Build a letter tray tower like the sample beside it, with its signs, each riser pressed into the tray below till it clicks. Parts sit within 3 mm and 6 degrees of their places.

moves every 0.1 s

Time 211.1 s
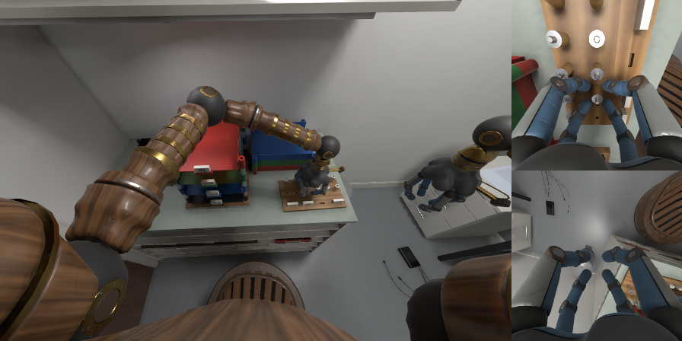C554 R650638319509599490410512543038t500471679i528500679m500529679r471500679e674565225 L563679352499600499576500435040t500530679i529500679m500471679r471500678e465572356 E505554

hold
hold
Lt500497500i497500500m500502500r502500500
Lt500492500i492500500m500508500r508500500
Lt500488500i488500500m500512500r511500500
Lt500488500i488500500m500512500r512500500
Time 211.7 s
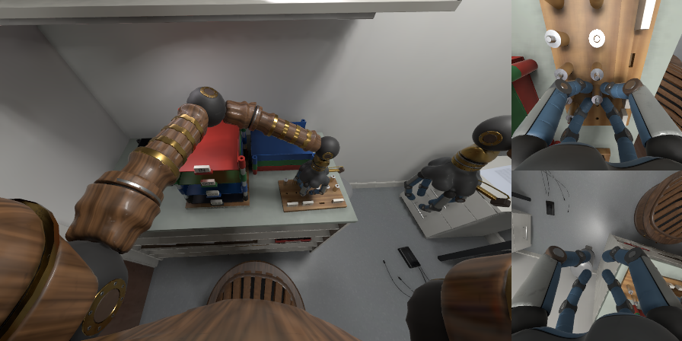C554 R650638319509599490410512543038t500471679i528500679m500529679r471500679e674565225 L562679352499600500576500435023t500521679i522500679m500478679r478500679e465572356 E505554

Lt500497499i494500498m500505498r505500498
Lt500490494i484500491m500516491r516500492
Lt500483490i475500484m500525484r524500485
Lt500480488i471500481m500528482r527500482
L499497499
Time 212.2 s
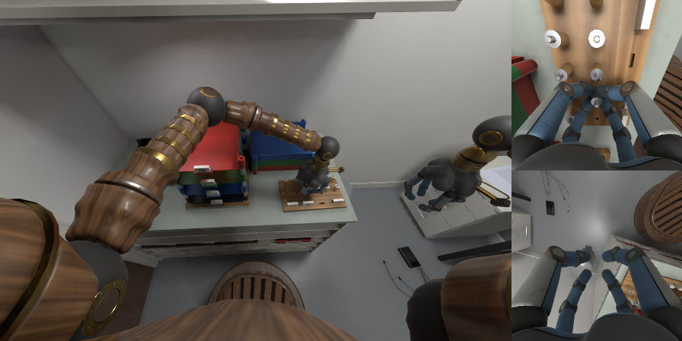C554 R650638319509599490410512543038t500471679i528500679m500529679r471500679e674565225 L563679352499600500576500435013t500516678i516500678m500484677r484500677e465572356 E505554

L499488499t500485492i478500487m500521488r521500488
L499477499
L498468499
L498462498t500483489i475501483m500525484r524500484
L492456495499500498500t500481488i472501481m500528482r527500482
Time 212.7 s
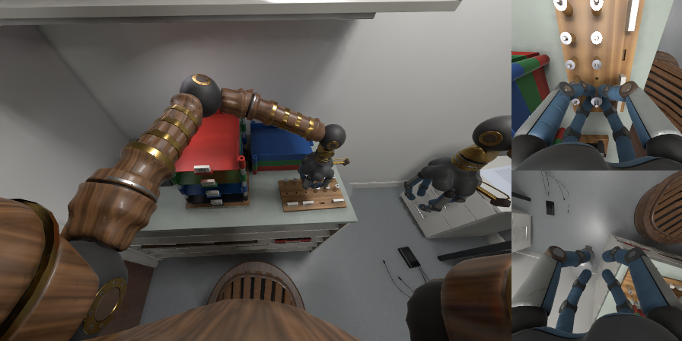C554 R650638319509599490410512543038t500471679i528500679m500529679r471500679e674565225 L562664352500600500576500435013t500516678i517500678m500483678r484500677e463564357 E505554

L485452492497501497500t500479486i469501478m500531479r530500479
L476454490495501496500
L470457487494501495500m500530479
L467458486494501494500
L465460486494501494500
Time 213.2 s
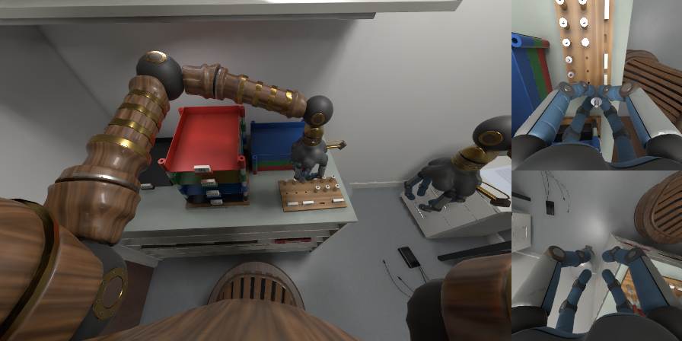C554 R650638319509599490410512543038t500471679i528500679m500529679r471500679e674565225 L548639345510599492574487434013t500516678i516500678m500484677r484500677e441552358 E505554

L464461486494501495500
L463462487494501495500
L462463488494501496500
L460464488495501496500
L460465489496501497500
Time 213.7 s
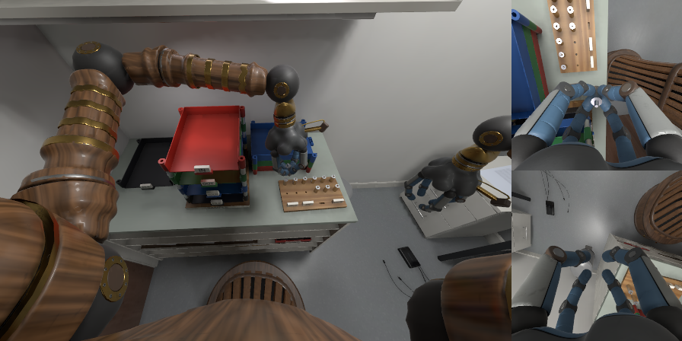C554 R650638319508599490410512543038t500471679i528500679m500529679r471500679e674565225 L528618338519597483571475435013t500516678i516500678m500484677r484500677e413546353 E505554

L459465490497501498500
L459465491498501498500
L458466492
L456467494499501501500
L455469496500501502500
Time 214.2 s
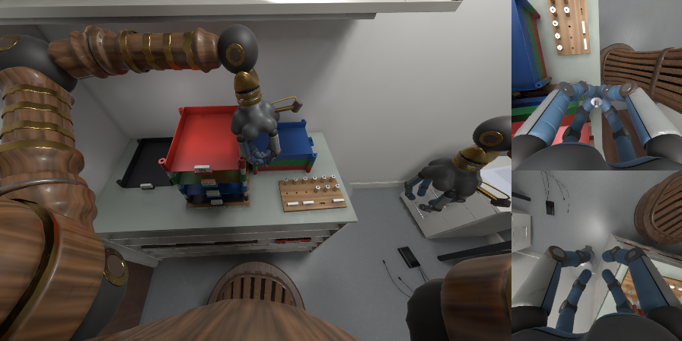C554 R650638319508599490410512543038t500471679i528500679m500529679r471500679e674566225 L505600334521596482570473434013t500516678i516500678m500484677r484500677e389540342 E505554

L455470498502501502500
L454472499503501503500
L452475501503500504500
L451478503504500504500
L449481504505501504500
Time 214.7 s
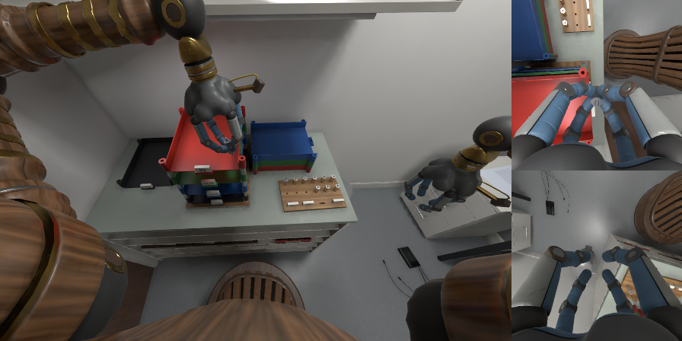C554 R650638319508599490410512543038t500471679i528500679m500529679r471500679e675566226 L479586335516598489571481432013t500516678i516500678m500484677r484500677e369534325 E505554

L448485506505501504500
L447489507504500504500
L447493509504500504500
L447499510504500504500
L447503510504500504500
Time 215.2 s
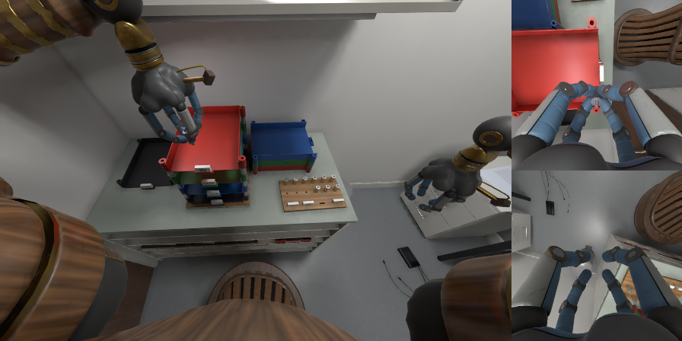C554 R651638319509599490410512543038t500471679i528500679m500529679r471500679e675566226 L451583340510600498571491430013t500516678i516500678m500484677r484500677e352537306 E505554

L447507511504501503500e475512463
L447511511503501502500e477501456
L448514511503500502500e480501457
L449515511503500502500
L451519512502500502500
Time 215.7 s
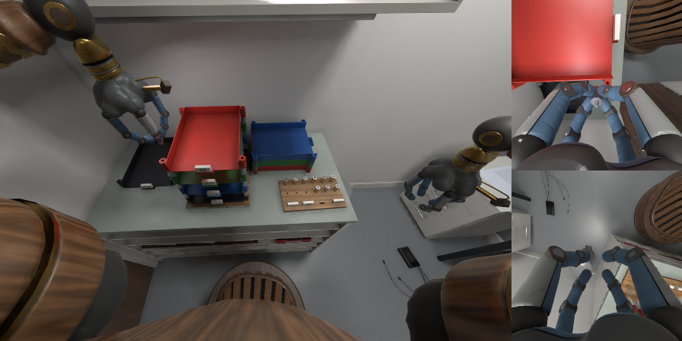C553 R651638319509599490410512543038t500471679i528500679m500529679r471500679e675566226 L422590347507600503570497429013t500516678i516500678m500484677r484500677e339543284 E505554

L452522512502500502500
L453524512
L454525511501500502500
L455528511
L456530510
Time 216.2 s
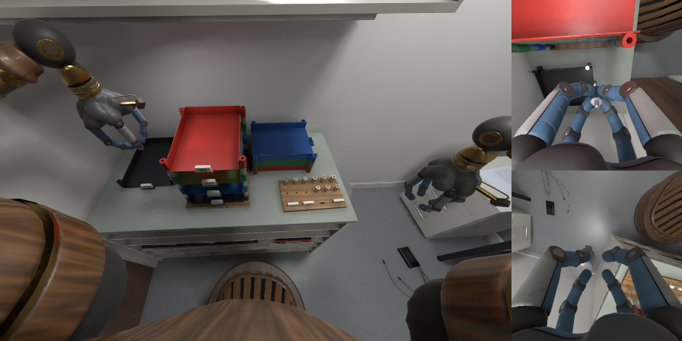C554 R651638319509599490410512543038t500471679i528500679m500529679r471500679e675566226 L397604353505600504570499429013t500516678i516500678m500484677r484500677e334557270 E505554

L458532510500500502500
L459533510499500502500
L460534510t500478485i470502479m501530479r529501479
L462535509499499502500
L463537508499499502500
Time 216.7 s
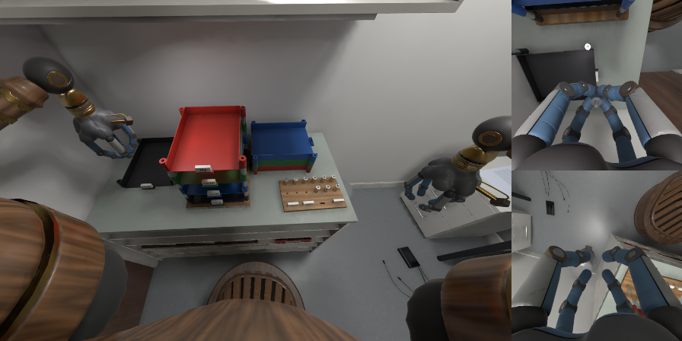C554 R651638319509599490410512543038t500471679i528500679m500529679r471500679e675566226 L375623359503600501571498429013t500516678i516500678m500484677r484500677e332568263 E505554

L463538508499500502500
L463538506499500502500
L463538506499499501500
L463538505499499501500
L463538504
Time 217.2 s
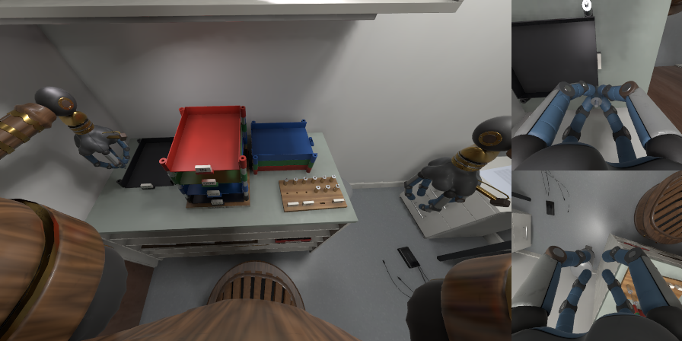C554 R651638319509599490410512543038t500471679i528500679m500529679r471500679e675566226 L354644362502600498571497430013t500516678i516500678m500484677r484500677e333577261 E505554

L462537503501500502500
L462537501501499502500
L462534500
L465530500502499501500e503518497
L473523499
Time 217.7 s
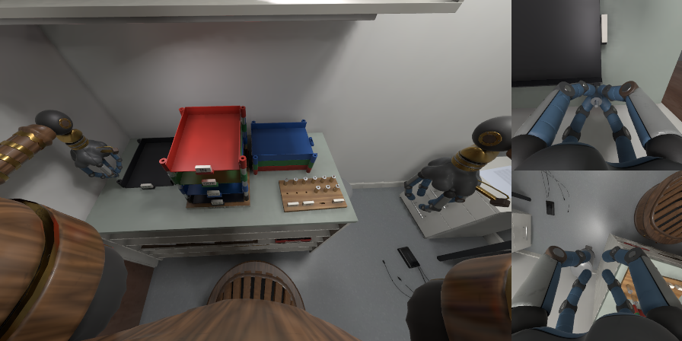C554 R651638319509599490410512543038t500471679i528500679m500529679r471500679e675566226 L333663363501600499572499431013t500516678i516500678m500484677r484500677e334585259 E505554

L482515499502500501500
L491507499
Lt500481487i472501482m501527483r526502483
Lt500485491i478501487m501520488r520502488
hold
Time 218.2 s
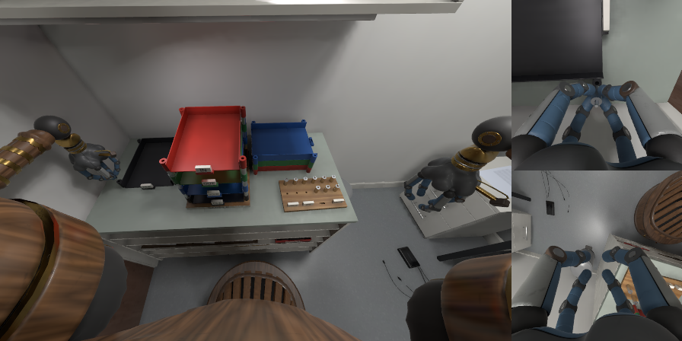C554 R651638319509599490410512543038t500471679i528500679m500529679r471500679e675566226 L330666363500600500572500431013t500516678i517500678m500483678r484500677e334588258 E505554

hold
hold
L501499500
L502499500
hold
hold
